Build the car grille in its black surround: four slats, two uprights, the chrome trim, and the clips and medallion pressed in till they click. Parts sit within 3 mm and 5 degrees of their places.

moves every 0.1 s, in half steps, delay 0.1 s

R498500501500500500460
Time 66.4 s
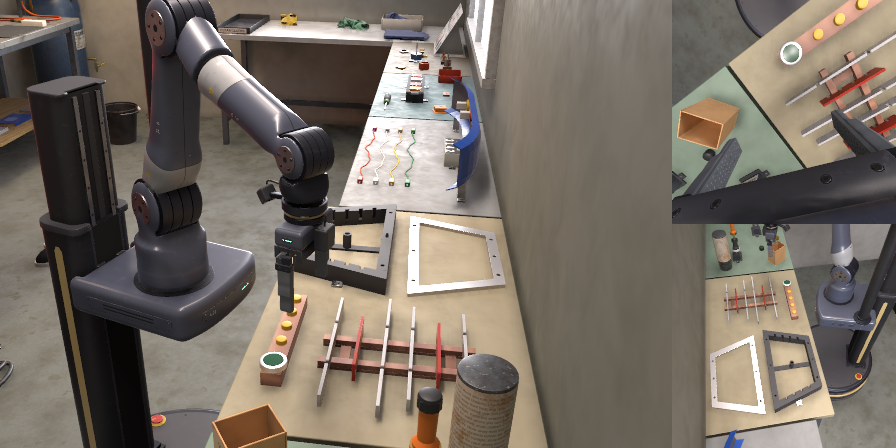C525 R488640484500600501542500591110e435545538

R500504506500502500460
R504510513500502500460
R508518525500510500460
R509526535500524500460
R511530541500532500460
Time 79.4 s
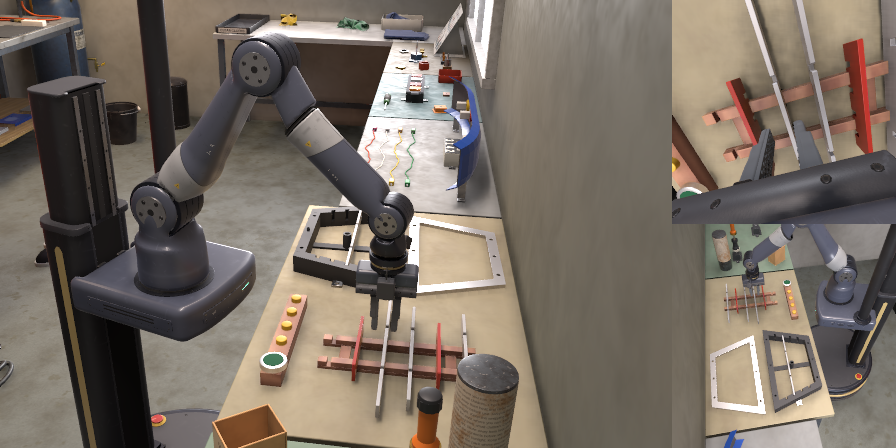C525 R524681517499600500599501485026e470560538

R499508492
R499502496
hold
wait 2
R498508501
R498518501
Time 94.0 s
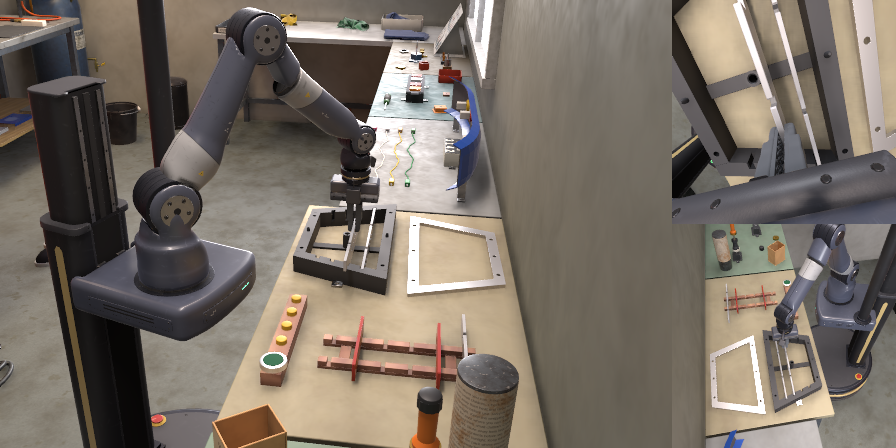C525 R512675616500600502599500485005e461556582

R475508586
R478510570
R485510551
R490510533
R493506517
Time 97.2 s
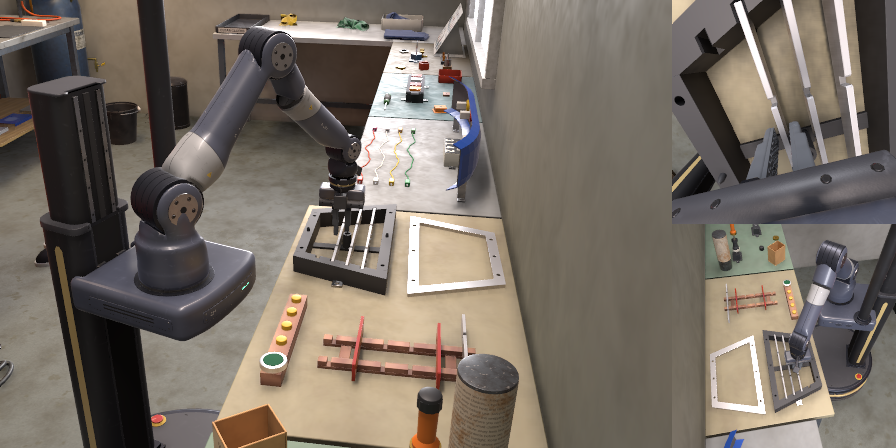C525 R506690637499600499599501486016e465568600

R499476498
R501456496
R503444491500500500510
R510448472
R520458452
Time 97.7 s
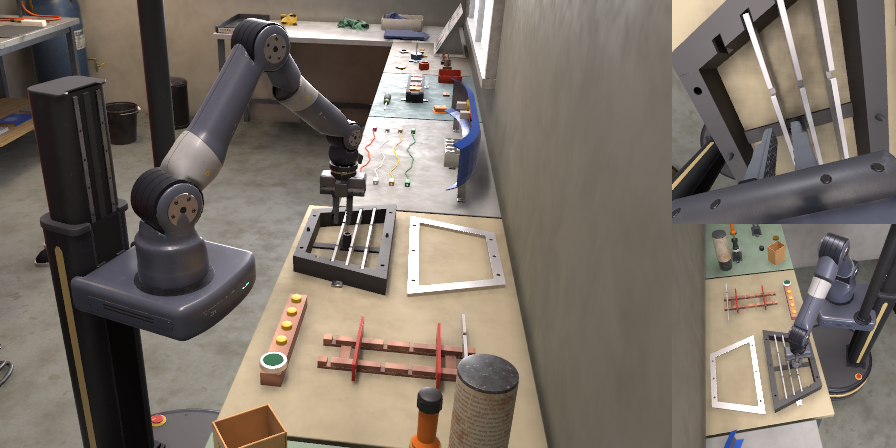C525 R506680636499600499599500486024e462563596

R533474426
R540488409
R543496400
R545498397
R544500395
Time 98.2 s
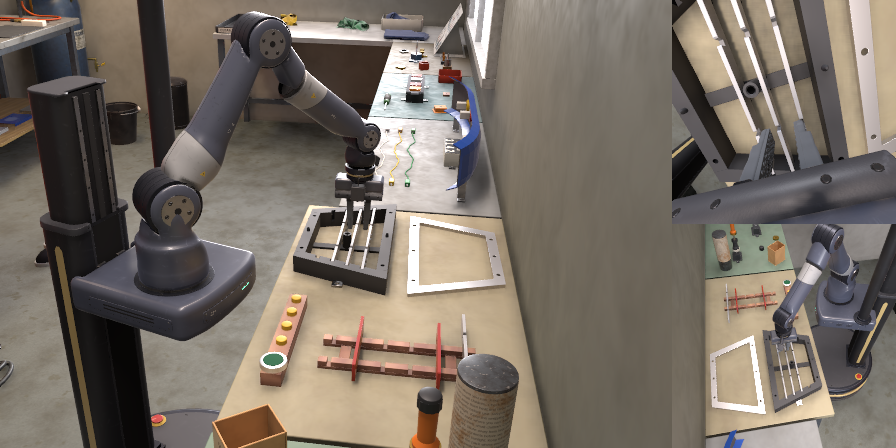C525 R516676613499600500599501486026e463559585

R543500400
R543500398
R543498398
R543498400
R543500400
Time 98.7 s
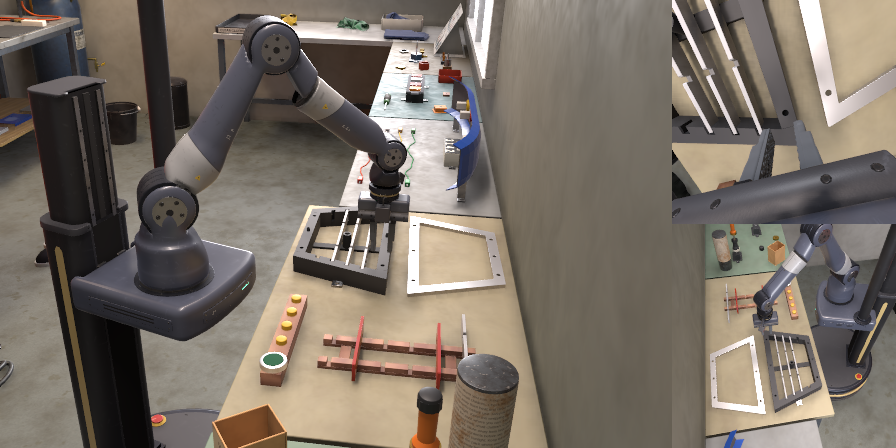C525 R528676586499600500599501486026e469559571

R545500397
R543498400
R543498398
R541498399
R543500398
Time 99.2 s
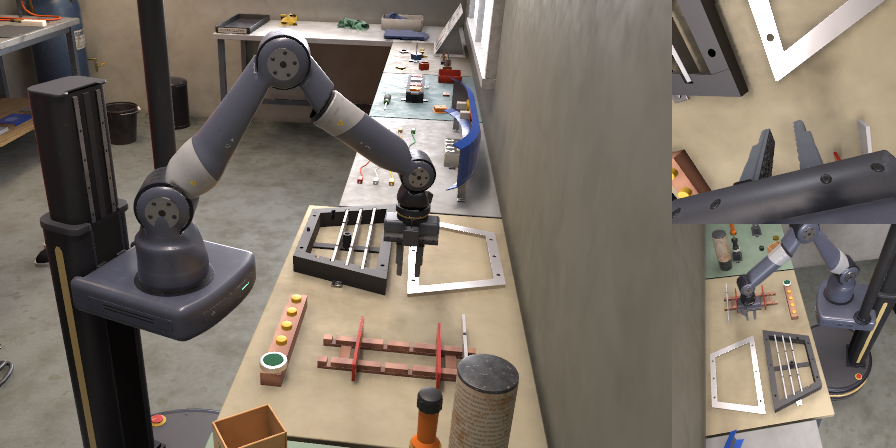C525 R541676559499600500599501486026e476562559

R543498398
R543498400
R542500401
R542504401
R542506401
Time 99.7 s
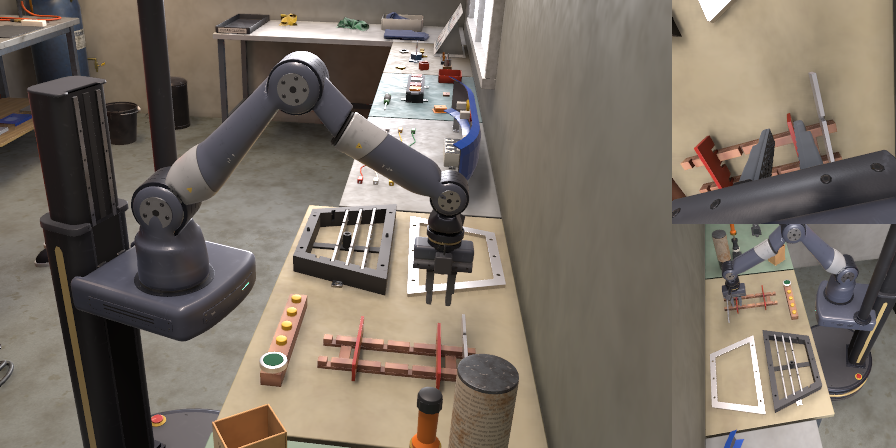C525 R553676531499600500599501486026e483570545

R536514415
R529520428
R520520450
R512518467
R505512484
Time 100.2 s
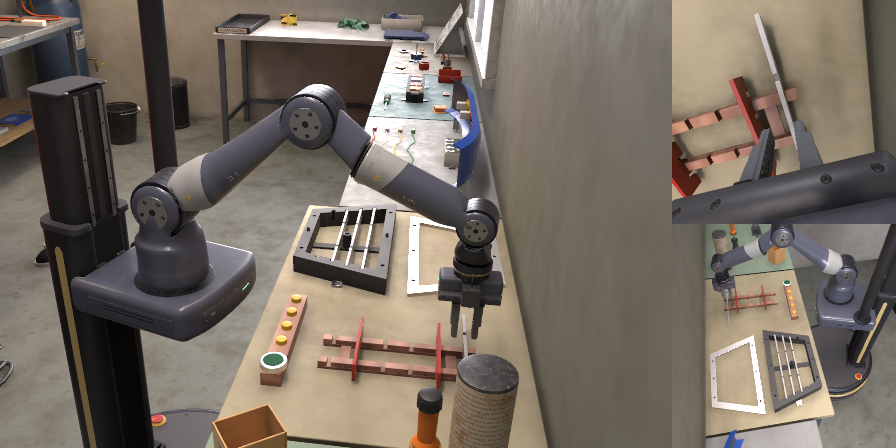C525 R561681512499600500599501486026e490582534

R501506491
hold
hold
R500498500
hold
R498500501
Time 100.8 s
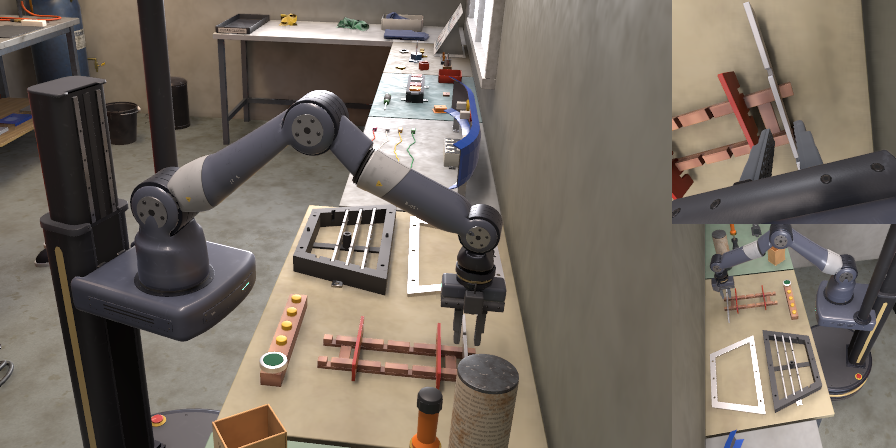C525 R562682510499600500599501486026e492584533

R498508501
R498518501
R500532500
R500540500
R497536499
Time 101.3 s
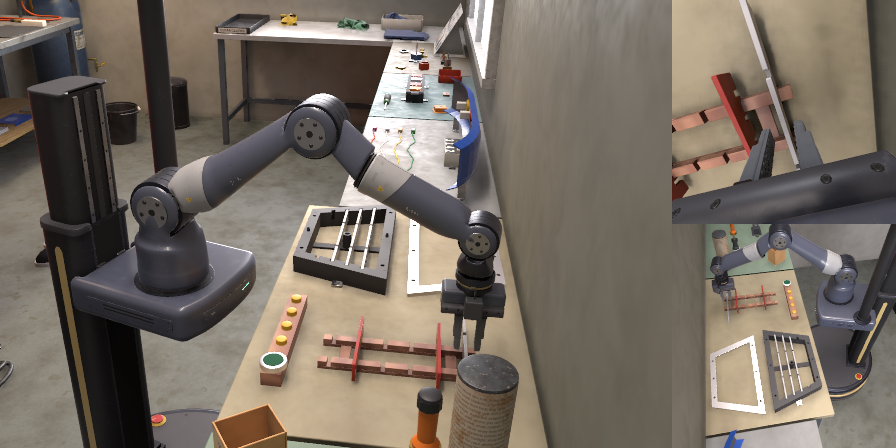C525 R562687510499600500599501486026e493586533

R497524499
hold
R500502500
R500498500500502500474
hold
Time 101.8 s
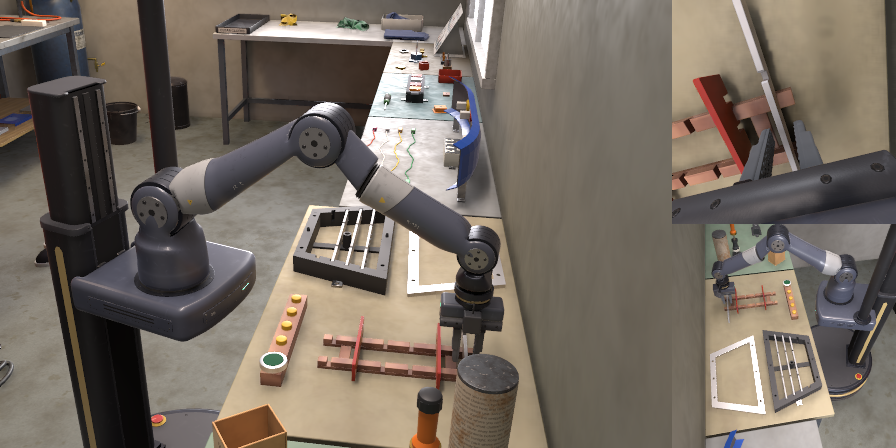C525 R563693510499600500599501486026e495589532

hold
hold
hold
hold
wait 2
R497488499
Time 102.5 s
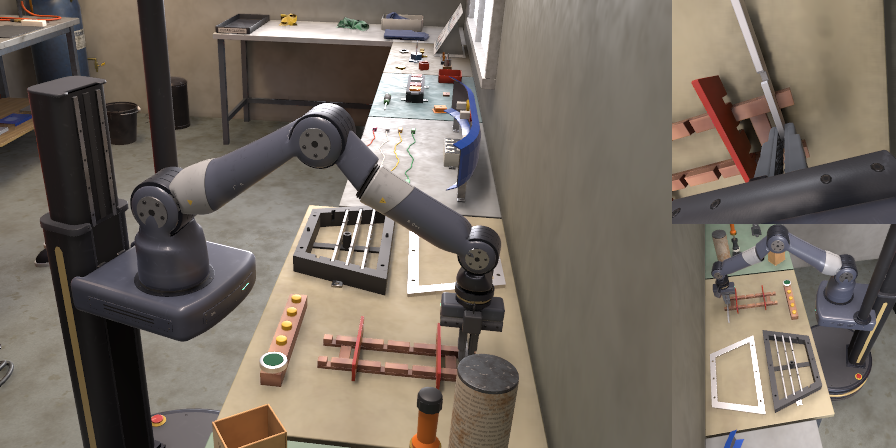C525 R563693510499600500599501485006e495589532

R498474501
R495454504
R492442509
R483440526
R473444547
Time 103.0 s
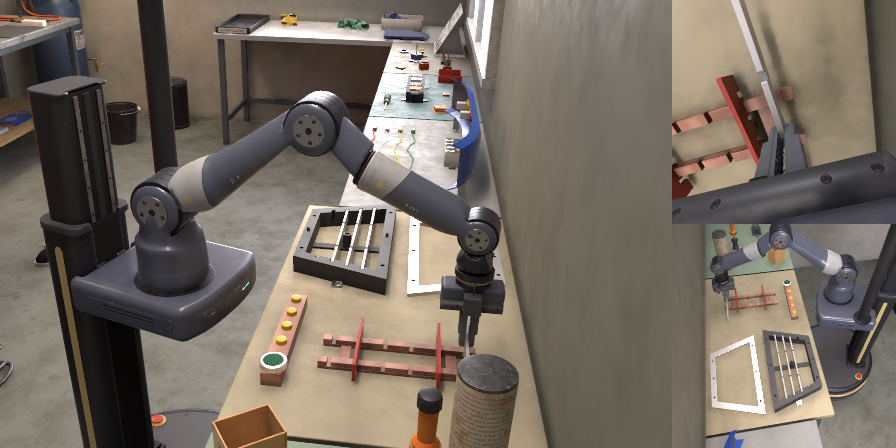C525 R562683512499600500599501485006e492584533

R463462567
R452480585
R448492592502500499500
R446496595
R446498595
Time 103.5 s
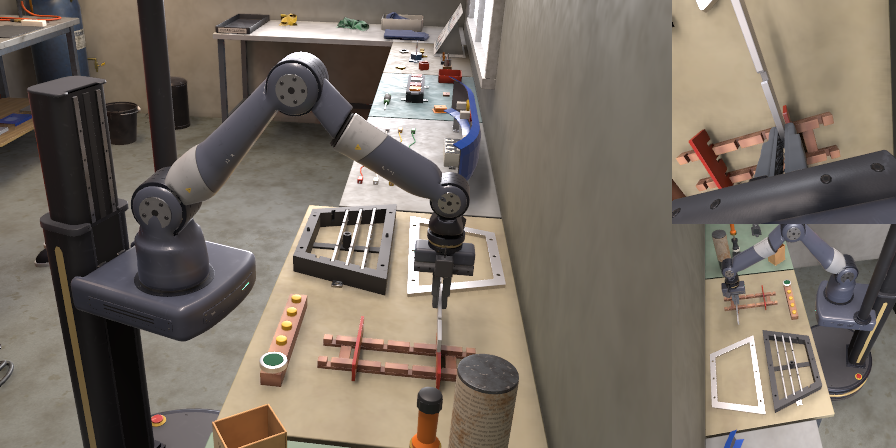C525 R550676533500600500599500485006e483570544

R446498595503500501500
R445498597
R446498595502500499500
R446498595
R446498595
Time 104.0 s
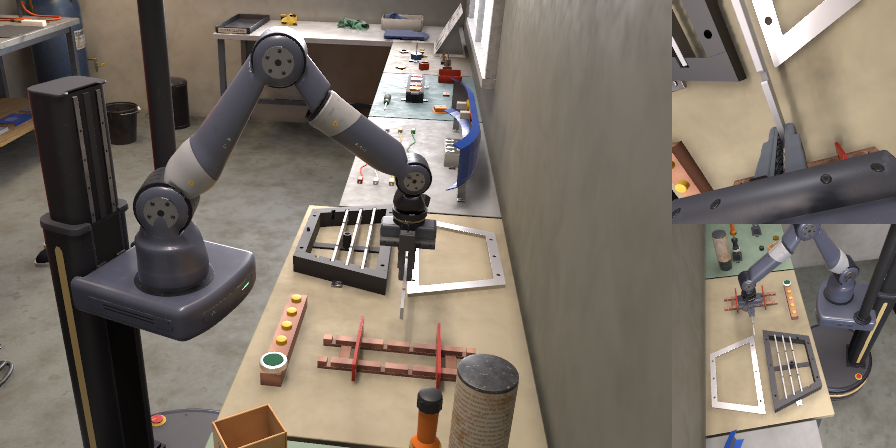C525 R536676559500600501599500485006e474561556

R446498595503500501500
R446498595
R446498595504500499500
R444498594
R446498593
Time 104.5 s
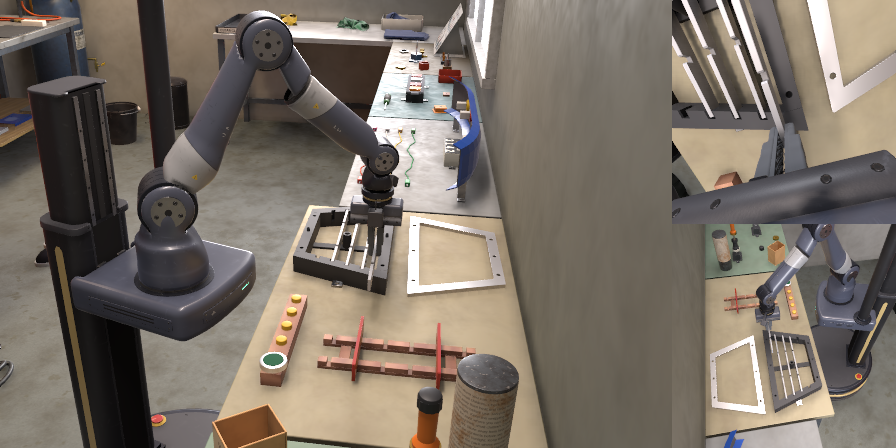C525 R522676585500600502599500485006e466556568

R445498596
R446500595503498501500
R446500595
R446500595503500501500
R448504592
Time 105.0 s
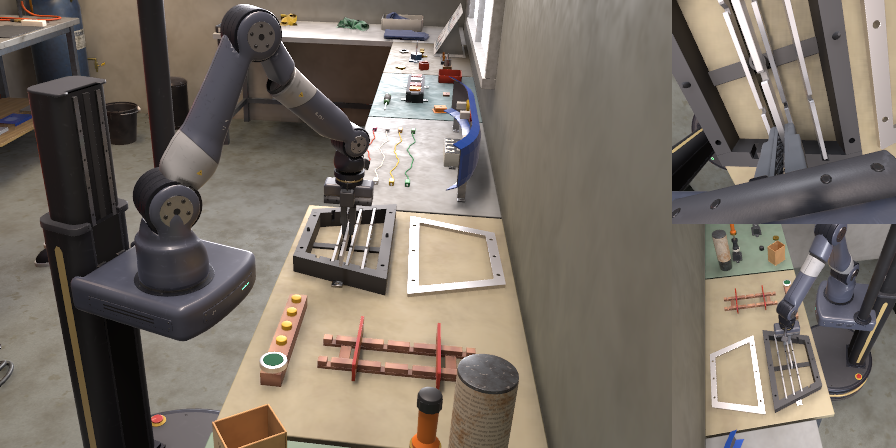C525 R507676612500600502599501486006e459554580

R453508582
R461512569502500499500
R472512549
R481510531
R488508516
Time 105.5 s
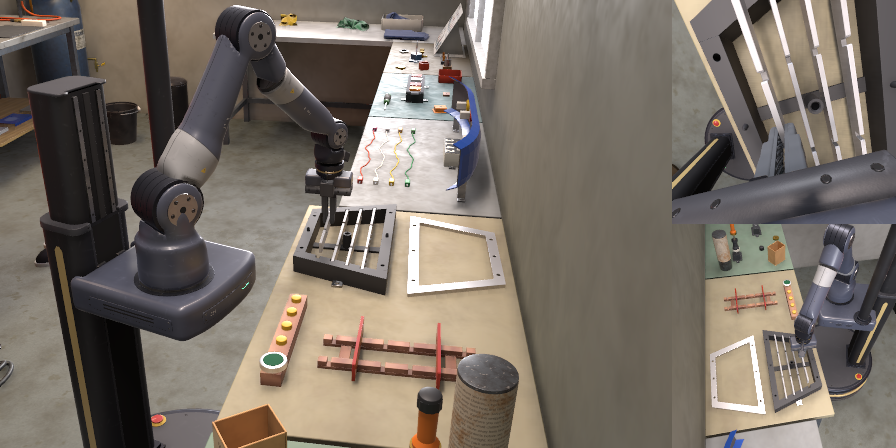C525 R497679631500600503599500485006e455556590

R494504508
hold
hold
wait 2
R499506498
R499512498
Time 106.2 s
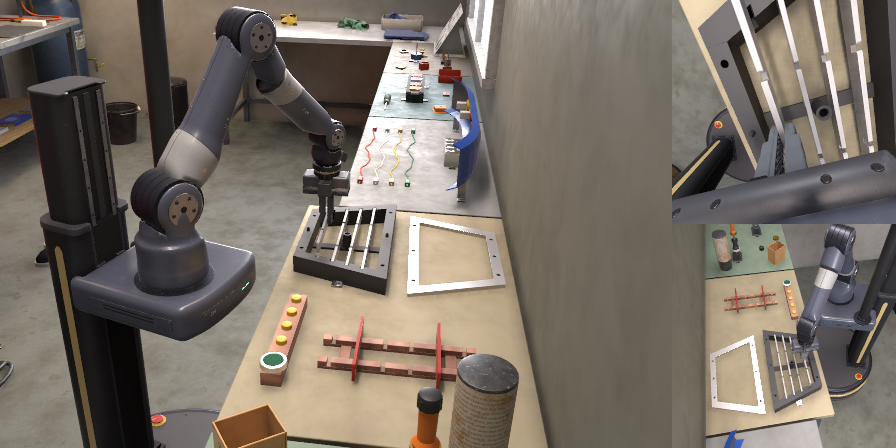C525 R496680632500600503599501485006e455557592

R499514498
R499514496502500499500
R498514494
R498512494
R499512496498500501500
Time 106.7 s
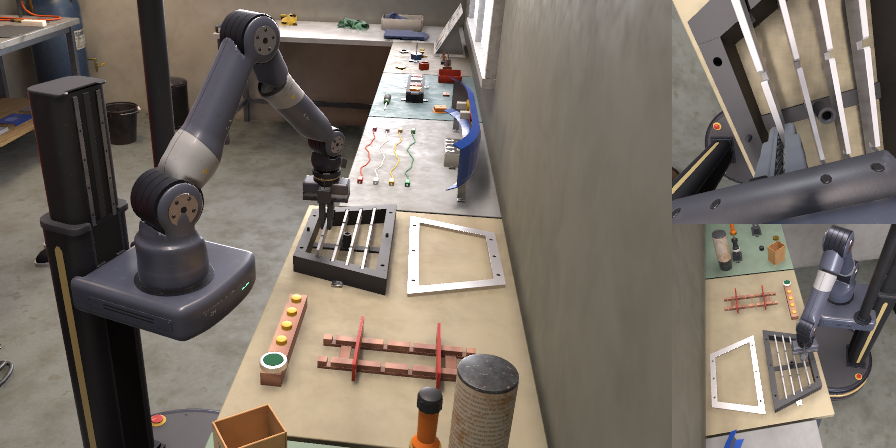C525 R496684632500600504599501485006e457559593

R499514498
R497520499496500499500
R498524501494500500500
R498522501
R500514500498500501500
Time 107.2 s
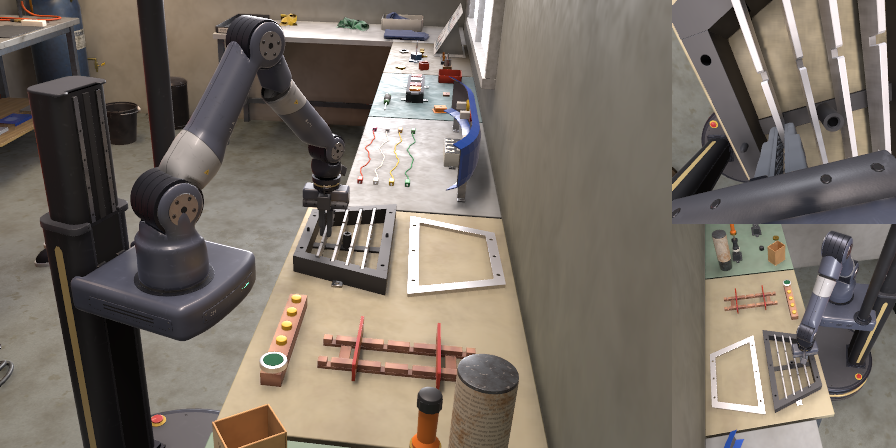C525 R496689632500600500599500485006e459562597

R499506498
hold
hold
R500500500500500500511
hold
hold
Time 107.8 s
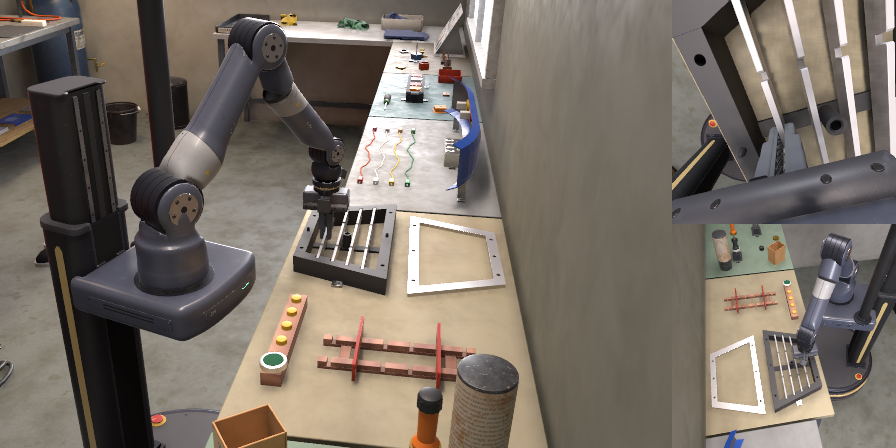C525 R496691632499600499599500486009e460563598

hold
R499492498
R499482498
R499466496
R500450494
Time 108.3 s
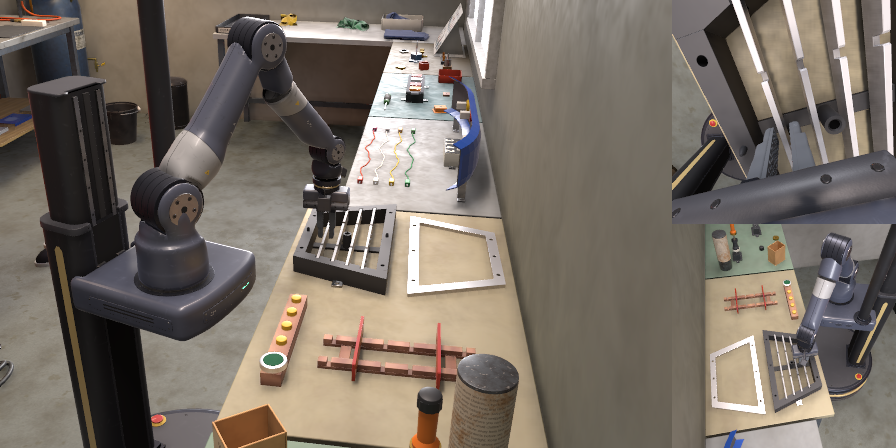C525 R496689632499600499599500486017e460563597

R503444482500500500510
R504450461
R508464434
R512480412
R515492396
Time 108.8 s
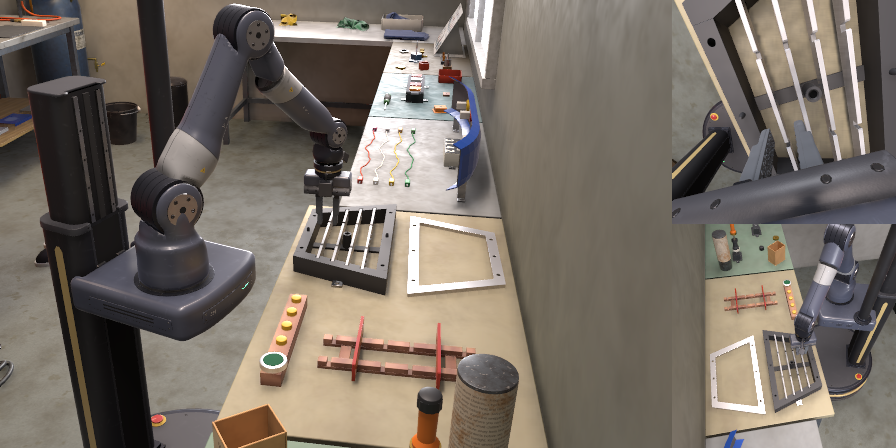C525 R497677624499600499599500486027e454555588

R514498388
R514500388
R515500390
R516500388
R515500390
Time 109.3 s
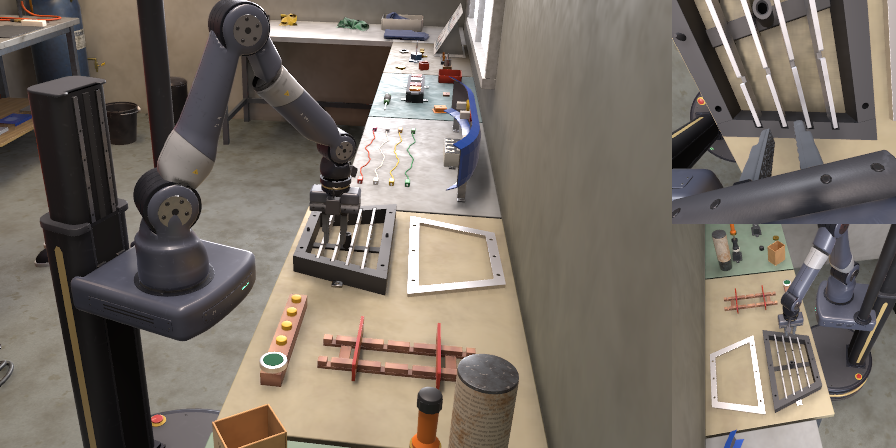C525 R501676595499600500599501486027e454550573

R514498388
R515498390
R514500388
R514500388
R514500388
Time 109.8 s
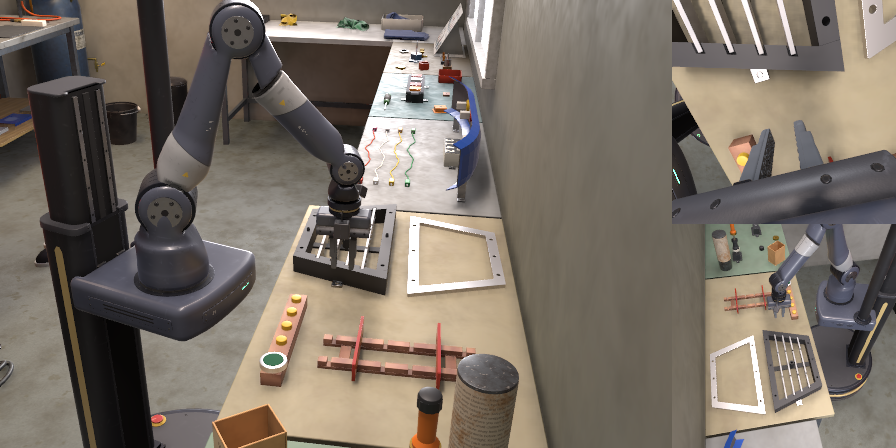C525 R505676565499600500599501486027e455549560

R516500388
R516500388
R515502390
R513506397
R511510410
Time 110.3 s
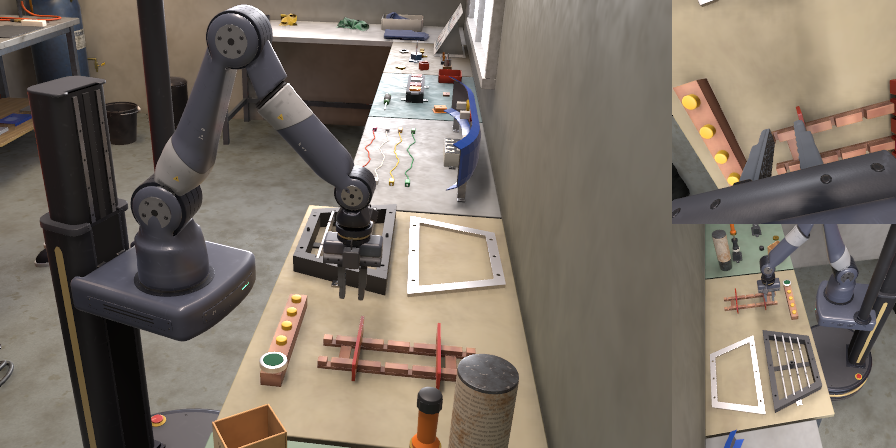C525 R509676535499600500599501486027e458551547

R511512429
R507512451
R503510470
R501506483
R500504494
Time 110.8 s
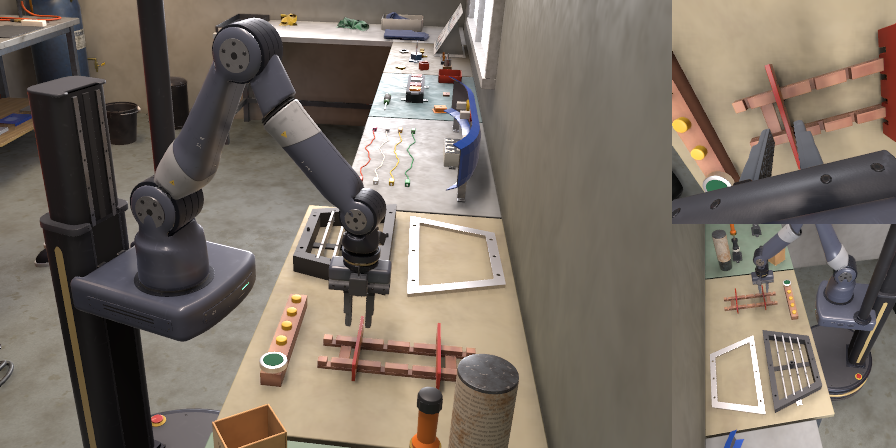C525 R512679518499600500599501486027e463555538

R499500498500502500500
hold
R500498500500500500500
hold
R498504501
R497512499
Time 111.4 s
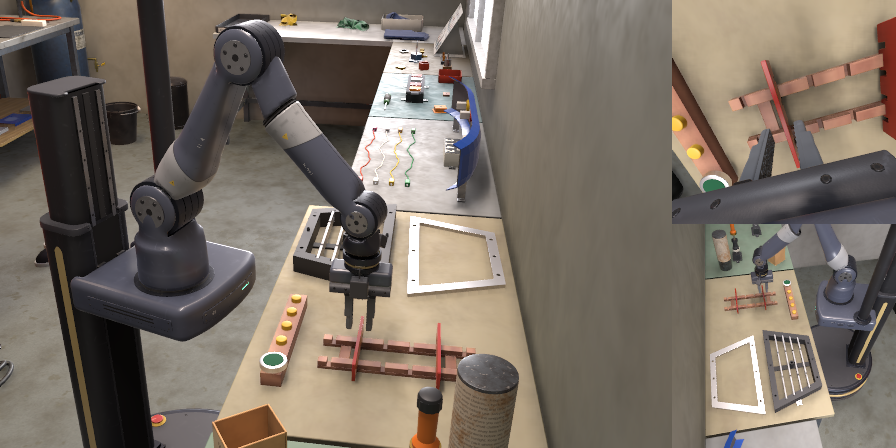C525 R512680517499600500599501485027e463555538

R497524499
R500534500
R498534501
R498526501
R498516501
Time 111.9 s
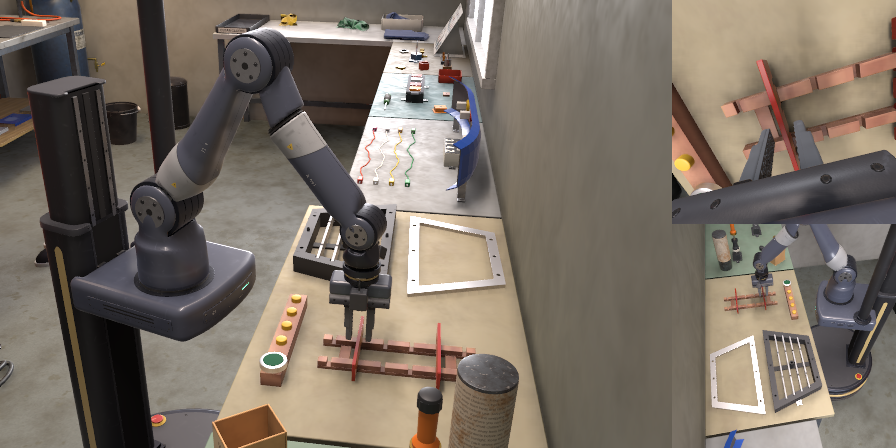C525 R512687517499600500599501485027e468559536

hold
hold
R497498499500500500474
hold
hold
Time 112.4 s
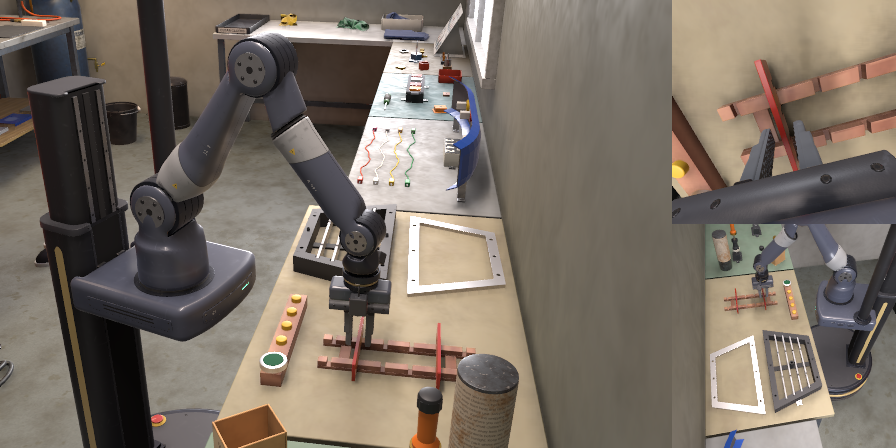C525 R512689517499600500599501485021e469560535

hold
hold
hold
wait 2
R498490501
R498478501
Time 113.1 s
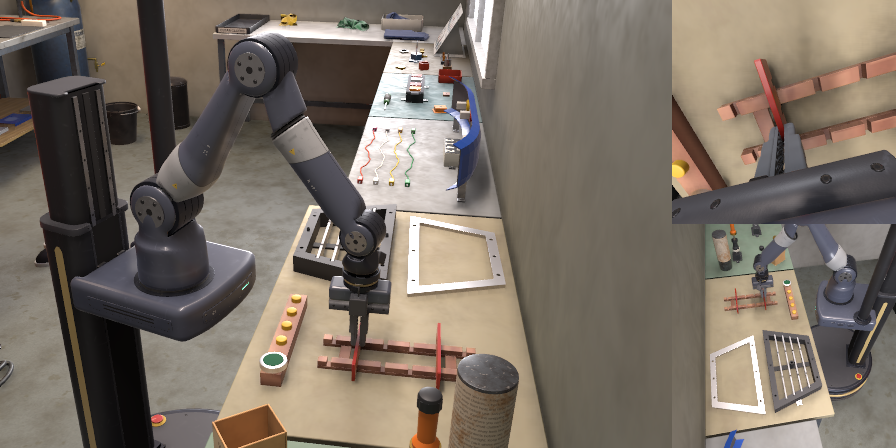C525 R512689517499600500599501485005e469560535

R499460503
R501444508
R498440526500498500500
R498444547500494500500
R499460570500486500500
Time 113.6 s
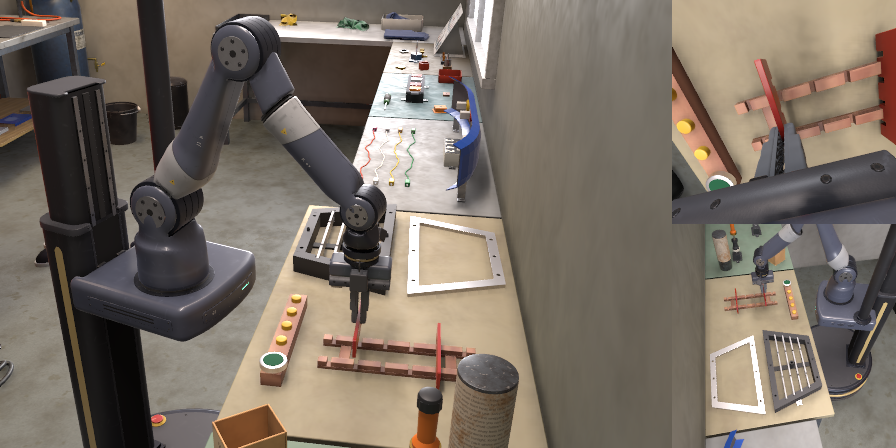C525 R512676521499600500599501486005e462554539

R498476587500476500500
R498490593500468500500
R498496593502464499500
R500498590502464499500
R499500589502464499500
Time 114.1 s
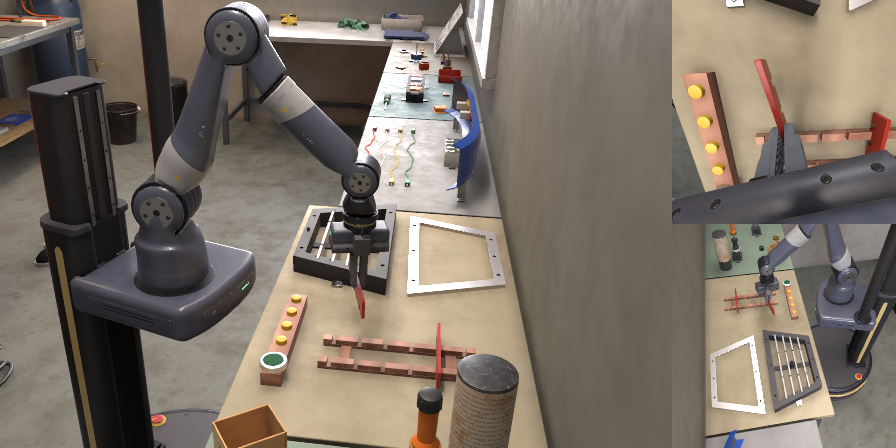C525 R512672545500600499599501513005e457550551

R498500591502462499500
R497498589502462499500
R498498591500462500500
R500500590501464502500
R499500589503464501500
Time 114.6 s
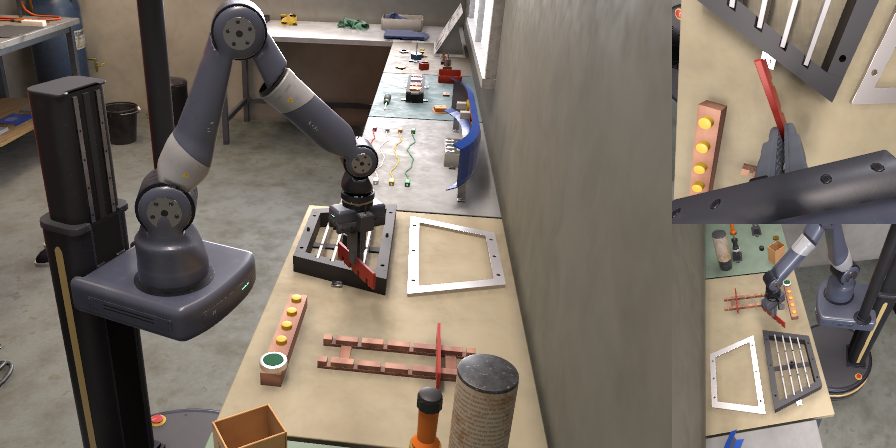C525 R512672570500600499588501547005e456550561

R499498589502462499500
R497498589502464499500
R498498591502464499500
R497498589500462500500
R497498589500462500500
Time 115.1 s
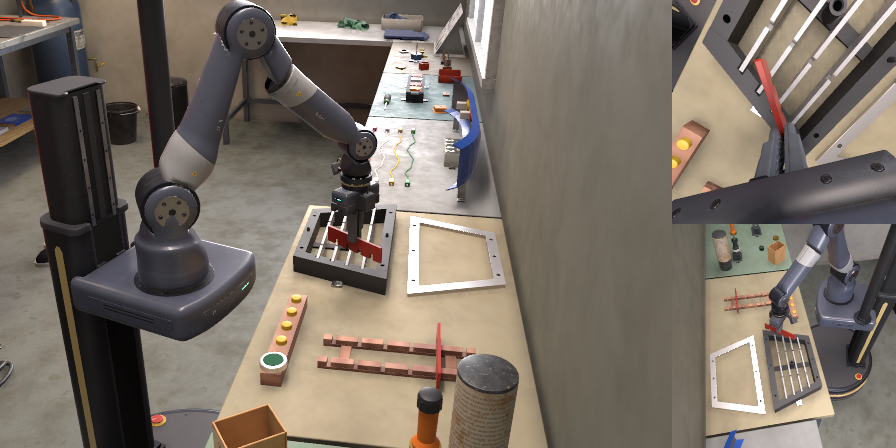C525 R512672595500600499567501574005e458552572

R499500589502464499500
R499498589502464499500
R497498589500462500500
R497498589500462500500
R498502591503464501500
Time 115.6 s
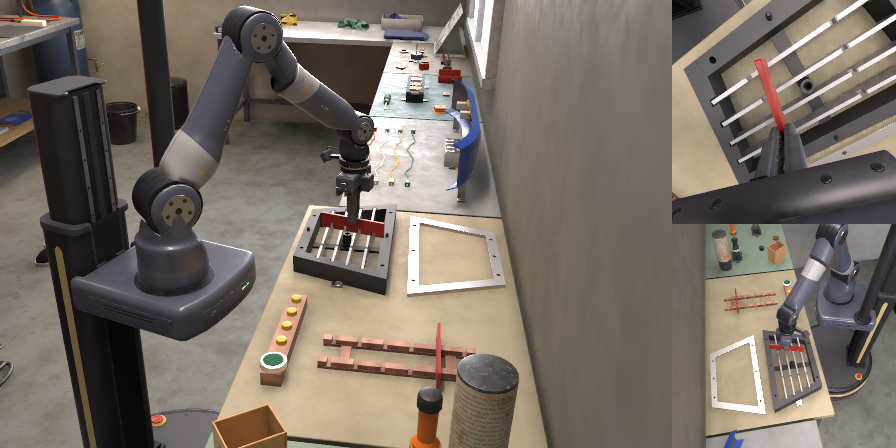C525 R512672619500600499536501593005e459556583

R498506591503468501500
R498512585502478499500
R499516574502486499500
R499516555
R498514534
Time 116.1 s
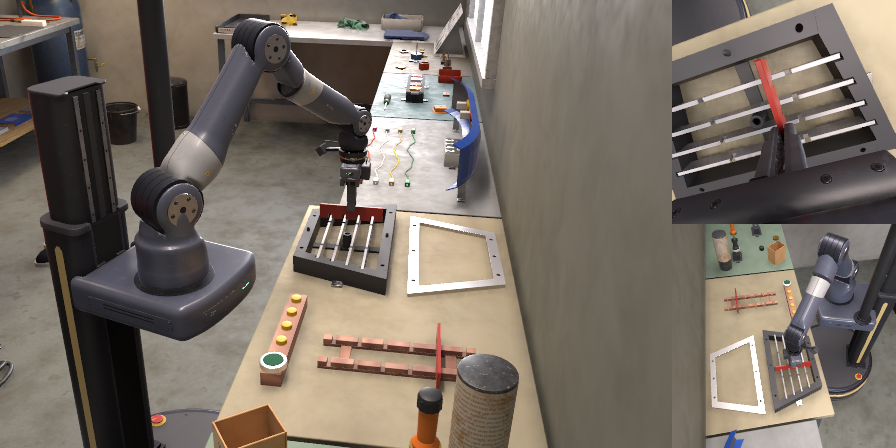C525 R512675642500600500515500599005e462563596

R499508517
R499504509
hold
R500500500
hold
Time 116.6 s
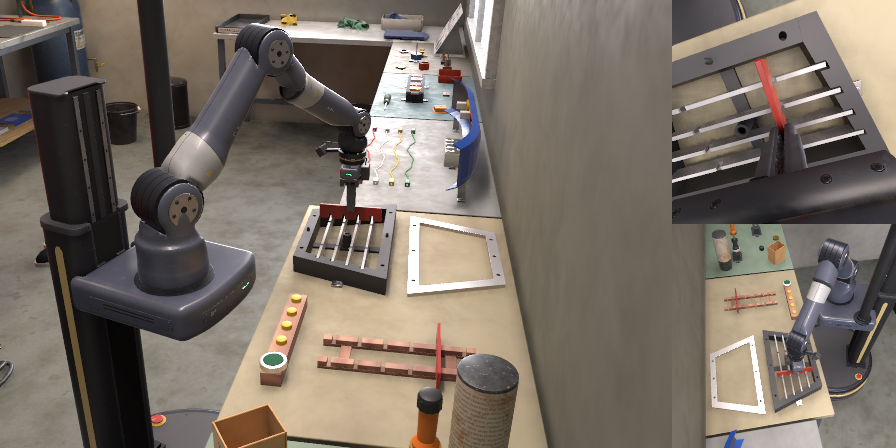C525 R512677646500600500515500599005e463566600

R499498498
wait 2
R498504501
R498510501497500499500
R500514500
R499514498
